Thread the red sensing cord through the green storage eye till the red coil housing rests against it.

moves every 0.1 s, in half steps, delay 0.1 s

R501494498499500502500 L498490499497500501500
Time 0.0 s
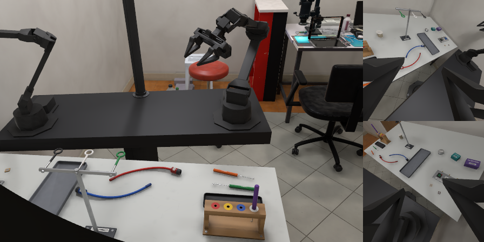C533 R301602487546566441422497437066 L502594483431558457440487579066

R500492496497502501500
R498490493494506498500
R495486485490512492500
R492482477485520483500 L497488501
R487478473481526477500 L497488501499500504500
R483474472478530474500
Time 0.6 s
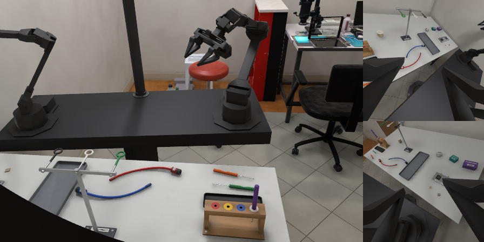C533 R300601485546562436420498441066 L502594483431558457440488579066

R479472472478532474500
R476470473476532473500
R480472479479526477500
R484476485484520481500
R491482490487512489500
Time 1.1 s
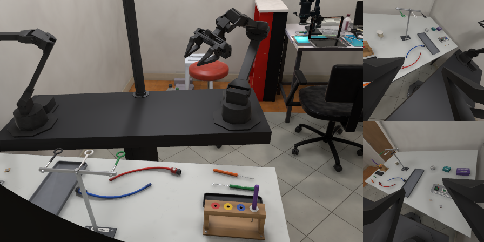C533 R296596480541545420410507458066 L502594483431558457440488579066

hold
hold
R499494497498504499500
hold
L498488499499500504478
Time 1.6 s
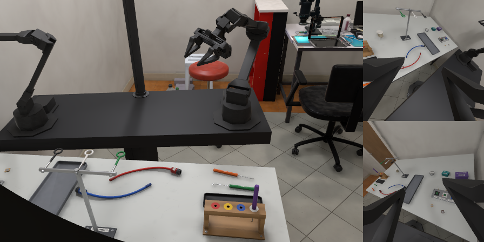C533 R295595479539539417408510462066 L502594483431558457440488579066

L496494494497502501500
L491502486495506496500
L485522466492512488500
L478542446491520479500
L475568432489526472500
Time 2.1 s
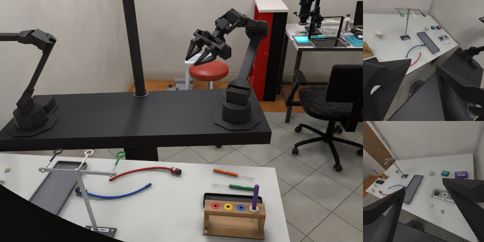C533 R295595479539539416408511462066 L500596481431560458443491581044

L478592425488530470500
L484610427488534470500
L492624428490536470500
L498630435492536471500
L502632441494538472500
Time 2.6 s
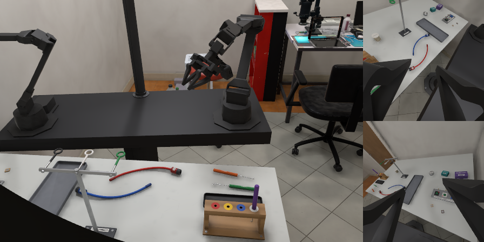C533 R295595479539539416408511462066 L496614468437571468463509593044

L500630446496538473500
L493626448495540474500
L486620449496542477500
L480618453495544479500
L473612453497544480500
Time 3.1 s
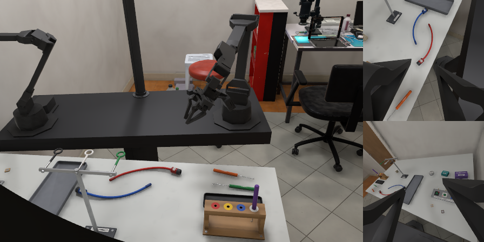C533 R295595479539539416408511462066 L496641458446582483495517598044

L468606451496546483500
L464598456495546485500
L465590463496544488500
L469568470495534490500
L474546479496526494500
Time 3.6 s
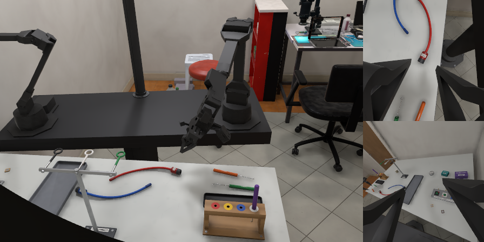C533 R295595479539539416408511462066 L491666450455589500530515594044

L481522484
L484506487496510500500
L487496489
hold
hold
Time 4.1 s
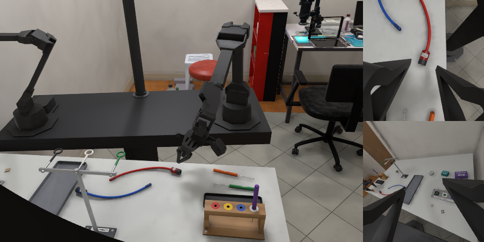C533 R295595479539539416408511462066 L490672449458591504538513591044

L489488489
hold
L490498494495506502500
L488512497495510502500
L482530502495514502500
L475548503495516502500
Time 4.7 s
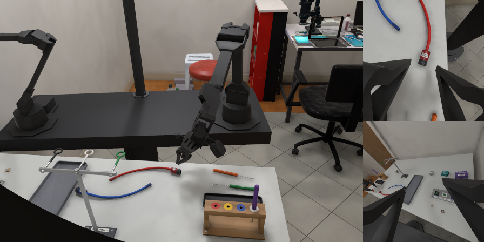C533 R295595479539539416408511462066 L489674449458591505541514590044

L470554501495516502500
L467552498495512502500
L470538495
L474522490495504502500
L479508487
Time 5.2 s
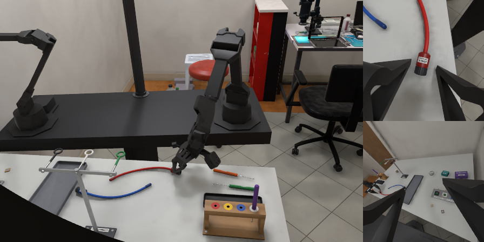C533 R295595479539539416408511462066 L485685450459591507549515586044

hold
hold
L487490490495500502460
L487490490495500502460
L487490490495500502460
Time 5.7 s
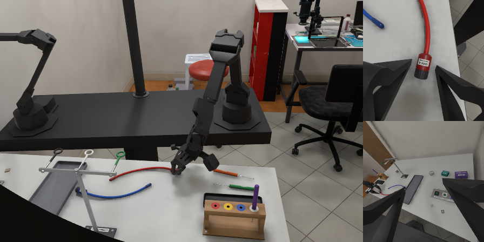C533 R295595479539539416408511462066 L485687450459591507549516586026

L488488491497500503479
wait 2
L490474492
L489454489495502502500
L488416487488508502500
L485376479479518505500
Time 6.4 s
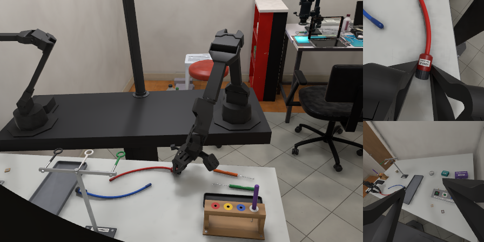C533 R295595479539539416408511462066 L485687450459591508549514586021

L483354478470526505500
L484352481464534505500
L483358483460538504500
L483362483456540502500
L483364483456540502500
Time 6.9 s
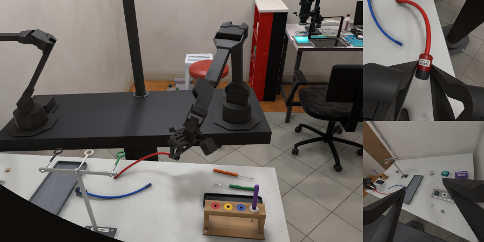C533 R295595479539539416408511462066 L484667448460592502562525574021

L483366483457540500500
L481364482457540500500
L479364481455538500500
L477362482455538500500
L478360485455538500500
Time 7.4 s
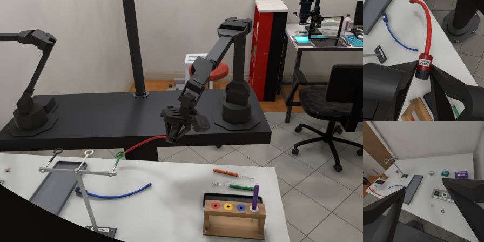C533 R295595479539539416408511462066 L482645446461592489581539544021

L477360487455538500500
L479362487453538499500
L478364485454536497500
L478366485454536497500
L478366485452534496500
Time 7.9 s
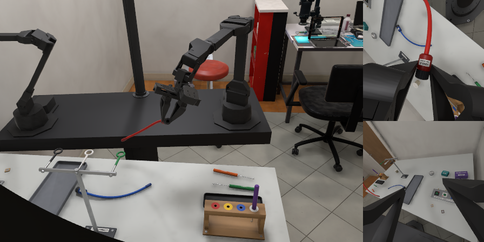C533 R295595479539539416408511462066 L479625443461589476590542511021

L478366485452534496500
L478366485452532496500
L476366484453532494500
L477368482451532494500
L477372482451532494500
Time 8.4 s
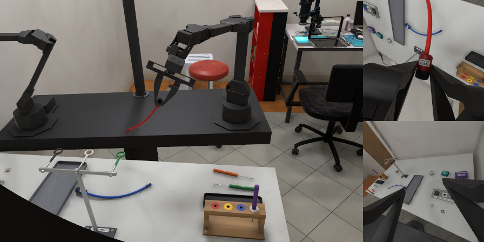C533 R295595479539539416408511462066 L475608439460584463592536483021

L476380480452530492500
L475386477454528491500
L473388476454526491500
L473390476452526490500
L473394476451526489500
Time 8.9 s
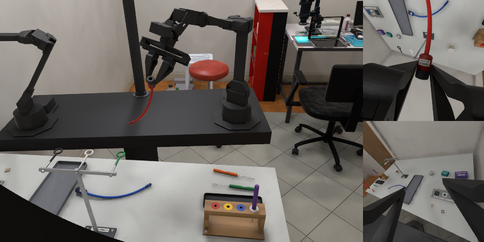C533 R295595479539539416408511462066 L471587434457573447587517454021

L472398478451524487500
L469402479451522487500
L469406479451522487500
L470408478449520487500
L471410476449520488500
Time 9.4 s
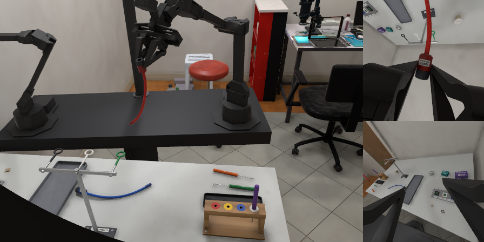C533 R295595479539539416408511462066 L466574430456562435579493439021

L470412471449518488500
L470416471449516487500
L469422470448514486500
L469428470448512486500
L470432473448512486500
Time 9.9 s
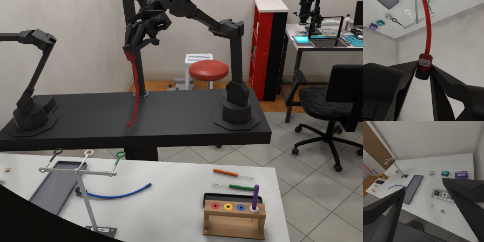C533 R295595479539539416408511462066 L460562423454546424569464437021

L472436474448510486500
L475442475451508487500
L478448479454506491500
L481456482462504494500
L485462488468502494500
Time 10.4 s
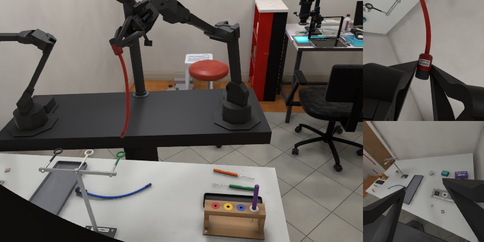C533 R295595479539539416408511462066 L454555415453525415559437449021

L488474493476502495500
L490480498483502495500
hold
L496484505
hold
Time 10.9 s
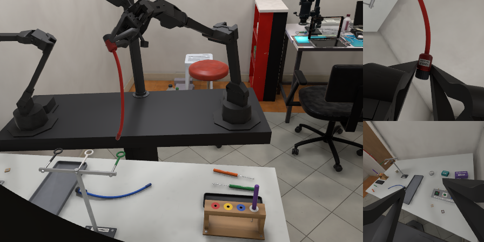C533 R295595479539539416408511462066 L452553413454517413556429457021

hold
L501480509495502502500
hold
hold
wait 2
L507486503496500500500
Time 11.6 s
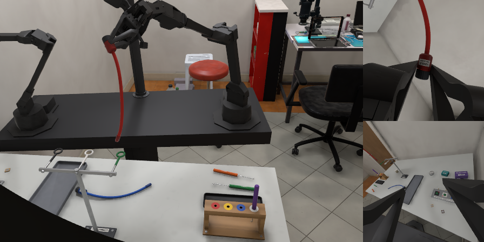C533 R295595479539539416408511462066 L452553412454517413555429457021

L510492497497498501500
L511502494498498499500
L510508491501498498500
L509506488
L508500490500498500500
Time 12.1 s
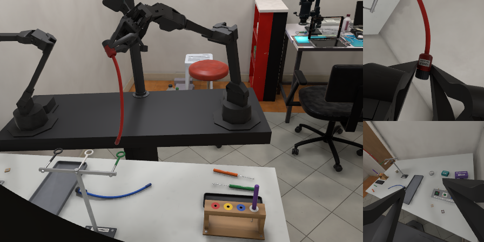C533 R295595479539539416408511462066 L452556411454519413554428456021

L509498495
L510492497
hold
hold
hold
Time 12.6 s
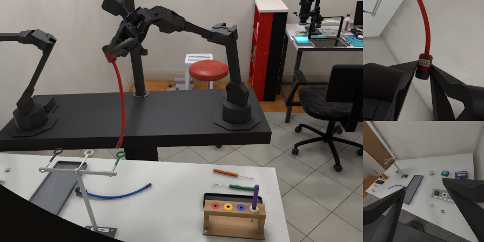C533 R295595479539539416408511462066 L452558410455520413554428455021

hold
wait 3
L509486499
L509490499497498501500
L508498497498498499500
L506502496501498498500
